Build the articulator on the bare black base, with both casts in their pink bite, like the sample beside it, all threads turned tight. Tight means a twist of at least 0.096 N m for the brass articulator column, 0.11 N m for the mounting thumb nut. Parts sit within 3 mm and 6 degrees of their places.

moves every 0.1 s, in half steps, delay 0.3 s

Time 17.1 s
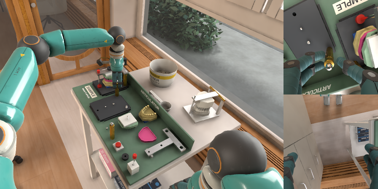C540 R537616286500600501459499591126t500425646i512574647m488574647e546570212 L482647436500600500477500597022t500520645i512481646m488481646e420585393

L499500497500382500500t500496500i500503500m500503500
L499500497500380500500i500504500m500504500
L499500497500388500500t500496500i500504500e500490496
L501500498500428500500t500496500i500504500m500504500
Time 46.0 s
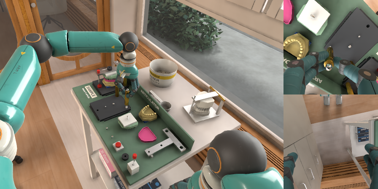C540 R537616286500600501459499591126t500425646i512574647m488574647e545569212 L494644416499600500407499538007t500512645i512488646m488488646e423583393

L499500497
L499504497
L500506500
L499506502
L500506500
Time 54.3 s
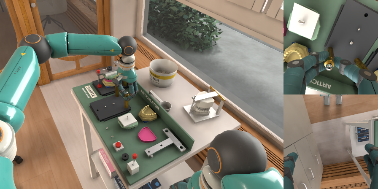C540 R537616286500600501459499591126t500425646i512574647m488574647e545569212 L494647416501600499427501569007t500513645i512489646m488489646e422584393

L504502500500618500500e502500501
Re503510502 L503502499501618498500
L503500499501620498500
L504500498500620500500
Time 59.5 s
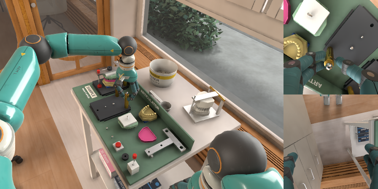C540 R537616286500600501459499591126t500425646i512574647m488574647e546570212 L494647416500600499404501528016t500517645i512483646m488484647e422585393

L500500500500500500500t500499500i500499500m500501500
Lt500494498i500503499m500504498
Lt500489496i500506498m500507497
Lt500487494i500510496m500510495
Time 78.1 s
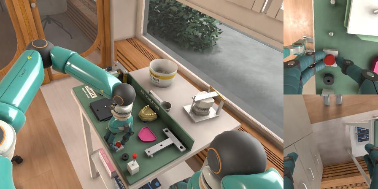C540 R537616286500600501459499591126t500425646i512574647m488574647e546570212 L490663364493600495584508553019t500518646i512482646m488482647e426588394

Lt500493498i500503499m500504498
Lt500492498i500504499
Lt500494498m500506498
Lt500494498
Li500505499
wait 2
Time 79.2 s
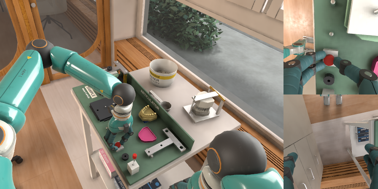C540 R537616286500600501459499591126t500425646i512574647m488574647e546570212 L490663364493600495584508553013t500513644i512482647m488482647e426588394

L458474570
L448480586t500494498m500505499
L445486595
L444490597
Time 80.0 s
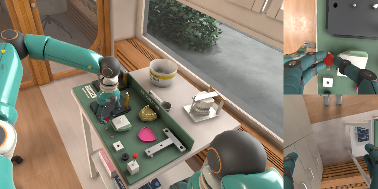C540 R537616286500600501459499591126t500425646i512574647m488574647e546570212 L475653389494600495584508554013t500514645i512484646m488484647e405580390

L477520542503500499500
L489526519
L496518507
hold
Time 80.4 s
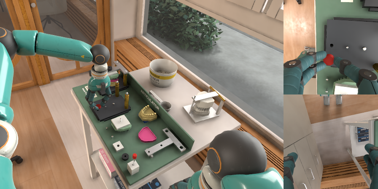C540 R537616286500600501459499591126t500425646i512574647m488574647e546570212 L465654407494600495584508554013t500514645i512484646m488484647e399578388

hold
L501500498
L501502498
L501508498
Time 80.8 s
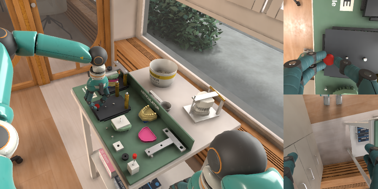C540 R537616286500600501459499591126t500425646i512574647m488574647e546570212 L463658410494600496584507554013t500514645i512484646m488484647e399578388

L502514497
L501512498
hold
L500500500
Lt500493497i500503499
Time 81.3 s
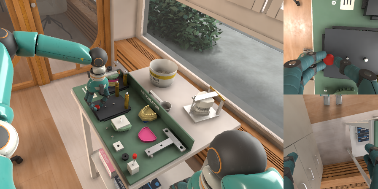C540 R537616286500600501459499591126t500425646i512574647m488574647e546570212 L464659410494600496584507554013t500514645i512484646m488484647e399579388

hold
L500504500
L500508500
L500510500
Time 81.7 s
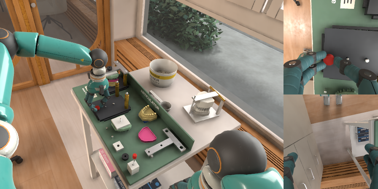C540 R537616286500600501459499591126t500425646i512574647m488574647e546570212 L464660410494600496584507554013t500513645i512483646m488483647e399579388

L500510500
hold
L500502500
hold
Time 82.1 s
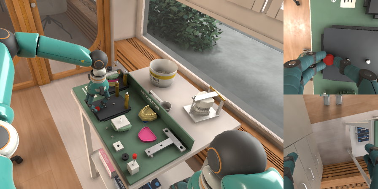C540 R537616286500600501459499591126t500425646i512574647m488574647e546570212 L464661410494600496584507554013t500513645i512483647m488483647e400579389

hold
Lt500497499i500502500m500503499
L500502500500498500500t500501500i500501500m500501500
Lt500502500i500499500m500499500
L500498500499502502500t500501500
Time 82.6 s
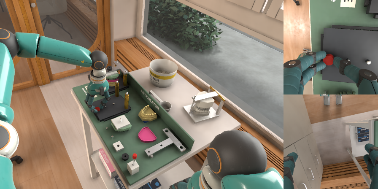C540 R537616286500600501459499591126t500425646i512574647m488574647e546570212 L464662410494600496584507554013t500513645i512483647m488483647e400579389

L500486500499504502500t500502500i500498499m500499499
L504468500500508500500t500503500i500497500m500497500
L512448500501524498500t500514501i500488500m500488500
L524434498501538498500t500521501i500481500m500482500
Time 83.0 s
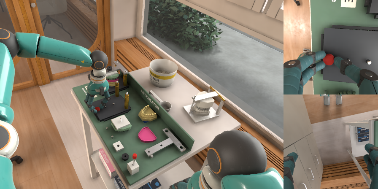C540 R537616286500600501459499591126t500425646i512574647m488574647e546570212 L464661409493600495584508553016t500515645i512482647m488482647e400579389

L544436496501548498500t500526501i500476500m500477500
L563444496499552497500t500526500i500475500m500476499
L578452495499554497500i500484499e561512516
L587458494499558497500i500492499m500491499
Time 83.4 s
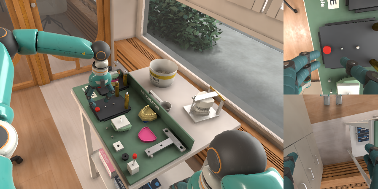C540 R537616286500600501459499591126t500425646i512574647m488574647e546570212 L467649409494600497593507535046t500531646i512468647m488468647e400578388

L595466494501560498500
L597476493499560497500
L597482493500558496500
L594490496500556496500
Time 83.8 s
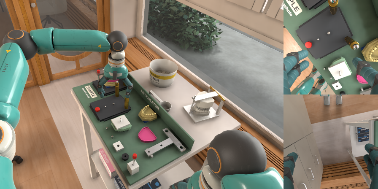C540 R537616286500600500459500591126t500425646i512574647m488574647e546570212 L485639409495600499600505493086t500552646i512449646m488449646e412581392

L584502497499552497500
L573516495499546497500
L560530497499542497500e556510489
L548540498499538497500e543514491
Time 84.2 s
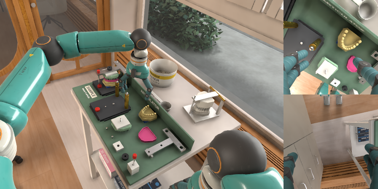C540 R537616286500600500459500591126t500425646i512574647m488574647e546570212 L506636408497600500588502452087t500553646i512448646m488449646e432585393

L533550499499538497500
L521560501501538498500
L509554501501528498500
L503540499498518499500
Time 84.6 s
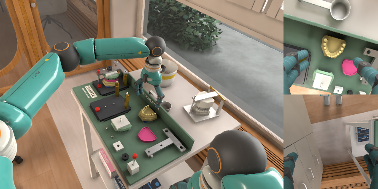C540 R537616286500600501459500591126t500425646i512574647m488574647e546570212 L518643407499600499568500427087t500553646i512448646m488449646e445588391

L500520500
L500506500500502500500
hold
hold
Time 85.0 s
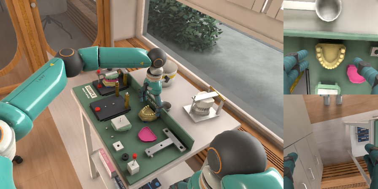C540 R537616286500600501459499591126t500425646i512574647m488574647e546570212 L520653407499600499553499415087t500553646i512448646m488449646e447593390

L499516502
L499532502501498498500
L497540501
L499540502
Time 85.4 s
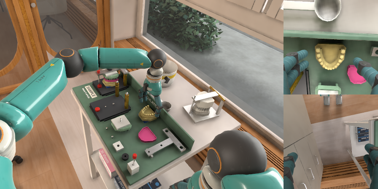C540 R537616286500600501459499591126t500425646i512574647m488574647e546570212 L520654407499600499553500415087t500553646i512448646m488449646e447594390

L500532500
L500522500
hold
hold
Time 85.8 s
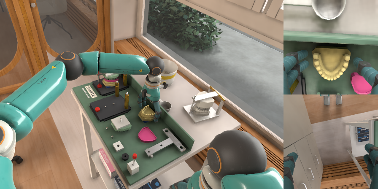C540 R537616286500600501459499591126t500425646i512574647m488574647e546570212 L520662407500600499554500416087t500553646i512448646m488449646e447597391

L500500500t500494500i500505500m500505500
Lt500493500i500506500
Li500506500m500506500
Lt500498500i500506500m500505500
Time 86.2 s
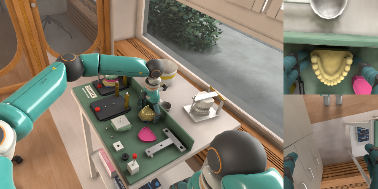C540 R537616286500600501459499591126t500425646i512574647m488574647e546570212 L520664407500600499554500416087t500552646i512448646m488449646e447598391

Li500506500m500505500
Lt500499500i500505500m500505500
Lt500498500i500500501m500505500
Lt500502500m500505500
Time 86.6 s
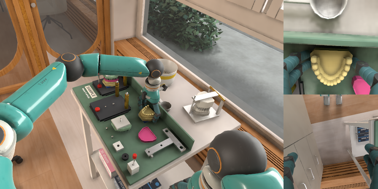C540 R537616286500600501459499591126t500425646i512574647m488574647e546570212 L520664407500600499554500416074t500547646i512456646m488455646e447598391

Lt500498500i500503500m500501500
Lt500492500i500507500m500505500
Lt500486499i500511499m500508499
Lt500486499i500511499m500510499
Lt500485499i500512499m500511499
hold
Lm500511499
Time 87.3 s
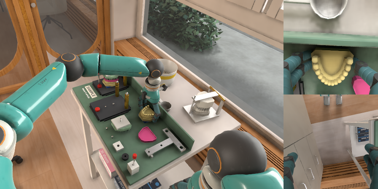C540 R537616286500600501459499591126t500425646i512574647m488574647e546570212 L520664407500600499554500416069t500545646i512458647m488460646e447598391

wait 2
L500478500
L498454499
L490426501
L479408504
L464404509
L450414514
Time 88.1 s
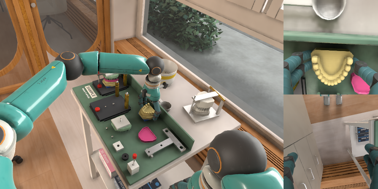C540 R537616286500600501459500591126t500425646i512574647m488574647e546570212 L520659407500600499554500416069t500545646i512458647m488460646e446596391

L432426520
L418438523
L408456524
L406474525
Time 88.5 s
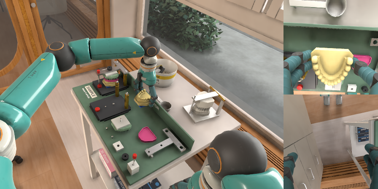C540 R537616286500600501459499591126t500425646i512574647m488574647e546570212 L512640409500600500554500416069t500545646i512458647m488460646e439588392

L414498523
L428518522500502500500
L443544517
L455564513
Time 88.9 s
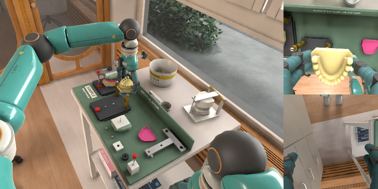C540 R537616286500600501459499591126t500425646i512574647m488574647e546570212 L493630414500600500554500416069t500545646i512458647m488460646e422582393

L469582509
L481590507
L491578504
L497556501
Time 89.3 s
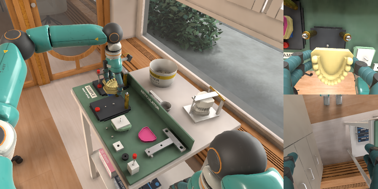C540 R537616286500600501459499591126t500425646i512574647m488574647e546570212 L480639418500600500553500415069t500545646i512458647m488460646e409581391

L500528500
L500508500
hold
hold
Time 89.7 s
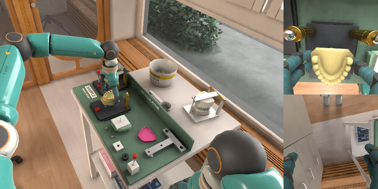C540 R537616286500600501459499591126t500425646i512574647m488574647e546570212 L477655419500600499553499415069t500545646i512458647m488460646e408583392

L500508500496500511500
L503514499492500521500e544516508
L503512499
L502502501500500504500
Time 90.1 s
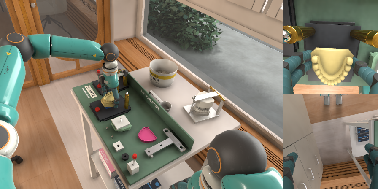C540 R537616286500600501459499591126t500425646i512574647m488574647e546570212 L477657419499600499553500415069t500545646i512458647m488460646e408584392

L498498499
hold
hold
L502504501500502500500
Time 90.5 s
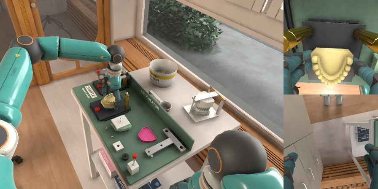C540 R537616286500600500459500591126t500425646i512574647m488574647e546570212 L477659419491599496553502415069t500545646i512458647m488460646e414586393

L502506501
L502506501
L499506502
L500508500
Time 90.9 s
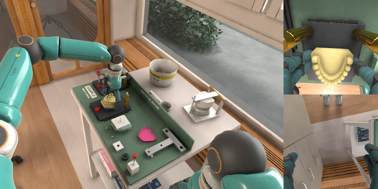C540 R537616286500600501459499591126t500425646i512574647m488574647e546570212 L477659419491599496552502415069t500545646i512458647m488460646e414586393

L500510500
hold
hold
hold
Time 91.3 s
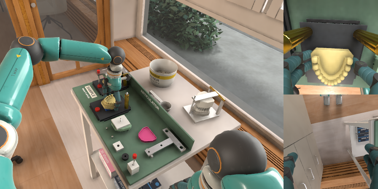C540 R537616286500600501459499591126t500425646i512574647m488574647e546570212 L477661419491599496552502415069t500545646i512458647m488460646e415587393

Lt500493500i500506500m500506500
L500504500500498500500t500499500i500500501m500501500
Lt500502500i500499500m500499500
L502498501499502502500t500503500i500498500m500497500
L500482500499502502500t500504500i500496500m500496500
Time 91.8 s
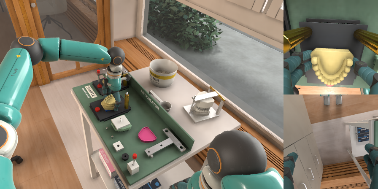C540 R537616286500600501459499591126t500425646i512574647m488574647e546570212 L477661419491600496552501415069t500545646i512458647m488459647e415587393

L501464498500496500500t500499500i500501500m500501500
L508450491501478498500t500497500i500501500m500499500
L521444477501460498500
L538452460501446498500m500499500
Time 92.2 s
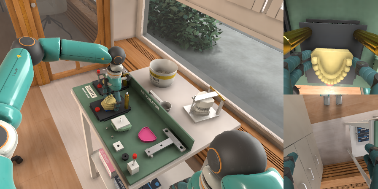C540 R537616286500600500459499591126t500425646i512574647m488574647e546570212 L477660419490599496552501415075t500548646i512455647m488456647e415587393

L553464443501438498500
L567474428504430498500
L574484421504424498500
L578492417504422498500e553502502
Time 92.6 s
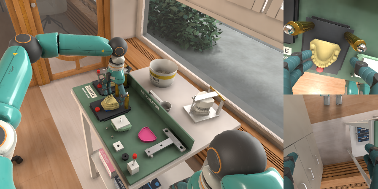C540 R537616286500600501459500591126t500425646i512574647m488574647e546570212 L482649414493600495573501432073t500546646i512456647m488456647e415584393

L578500417503422499500e562502498
L576510420503422499500
L572520424504424500500
L559532437504434500500
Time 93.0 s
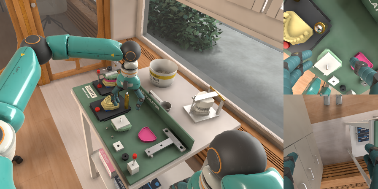C540 R537616286500600500459500591126t500425646i512574647m488574647e546570212 L497645397497600495598502479073t500546646i512456647m488456647e424585393

L544542454503444499500
L523548474502458501500
L509542489502474501500
L504524498501488498500
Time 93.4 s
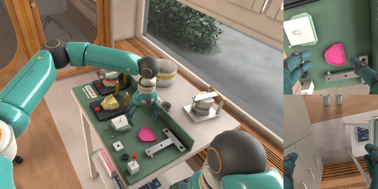C540 R537616286500600500459500591126t500425646i512574647m488574647e546570212 L513649382499600498594502533073t500546646i512456647m488456647e439588392

L500508500
hold
hold
L499518502500498500500
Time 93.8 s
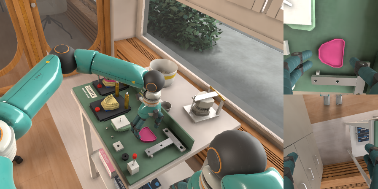C540 R537616286500600501459500591126t500425646i512574647m488574647e546570212 L516657378499600499585501553073t500546646i512456647m488456647e443591391

L499536502
L499538502
L502526501
L501514498
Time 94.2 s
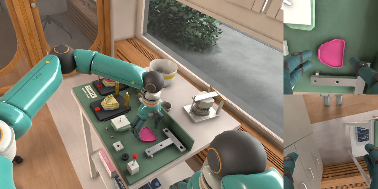C540 R537616286500600501459499591126t500425646i512574647m488574647e546570212 L516659378500600499585501553073t500546646i512456647m488456647e443592392

hold
Lt500496500i500504500m500504500
L500502500i500505500m500505500
Lt500496500m500505500
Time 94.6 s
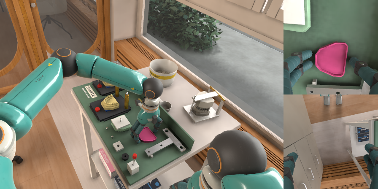C540 R537616286500600501459499591126t500425646i512574647m488574647e546570212 L516665378499600499584501554072t500546646i512456647m488456647e444594392

Lt500495500i500505500m500505500
Lt500495500i500505500m500505500
Lt500495500i500505500m500505500
Lt500495500i500505500m500505500
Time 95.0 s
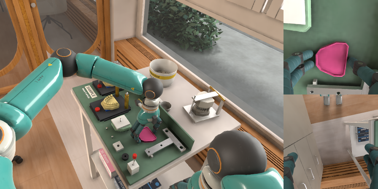C540 R537616286500600501459499591126t500425646i512574647m488574647e546570212 L516665378499600499584501554066t500542646i512458647m488460647e444594392

Lt500500499i500505500m500501500
Li500505500
Lt500497500i500501500m500502500
Lt500492499i500503499m500504499
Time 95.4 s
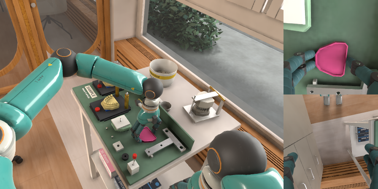C540 R537616286500600501459499591126t500425646i512574647m488574647e546570212 L516665378499600499584501554058t500538646i512462647m488463647e444594392

Lt500491499i500504499m500506499
Li500505499
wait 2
L499478502
L495454504e491472499
L487432513
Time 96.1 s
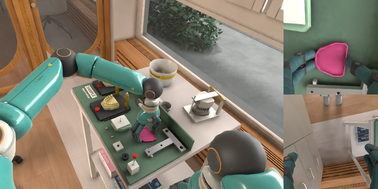C540 R537616286500600501459499591126t500425646i512574647m488574647e546570212 L516665378499600499584501554056t500536645i512463646m488463646e444594392

L476424525
L456424541
L441430555
L427442570
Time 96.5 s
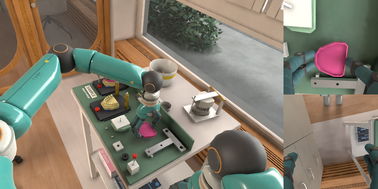C540 R537616286500600501459499591126t500425646i512574647m488574647e546570212 L515656379500600499584501554056t500536645i512463646m488463646e441589392

L417452579
L413466583
L414478584
L420496578
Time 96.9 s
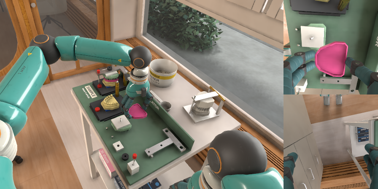C540 R537616286500600501459499591126t500425646i512574647m488574647e546570212 L503641391500600499584501554056t500536645i512463646m488463646e428583393

L431512568
L447536552
L462552536
L480556518
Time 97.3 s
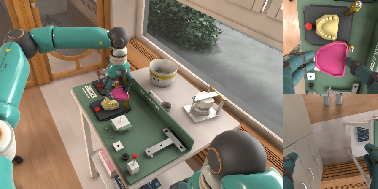C540 R537616286500600501459499591126t500425646i512574647m488574647e546570212 L484636408500600499584501554056t500536645i512463646m488463646e412580391

L493550508
L499532502
hold
hold
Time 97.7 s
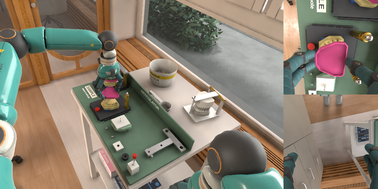C540 R537616286500600501459499591126t500425646i512574647m488574647e546570212 L475646417500600499584501554056t500536645i512463646m488463646e406580390

hold
L502506501502502501500
L501512503
L499512502
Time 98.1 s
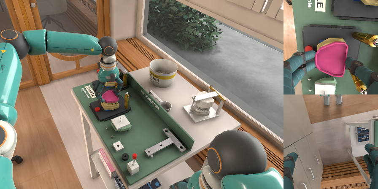C540 R537616286500600501459499591126t500425646i512574647m488574647e546570212 L475650417500600499584501554056t500536645i512463646m488463646e406581391

L500504500
hold
hold
L502504501
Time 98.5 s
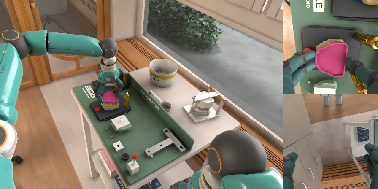C540 R537616286500600501459499591126t500425646i512574647m488574647e546570212 L475652417499600500585501553056t500536645i512463646m488463646e407581391

L503506499
L501508498
L500508500
L500506500
hold
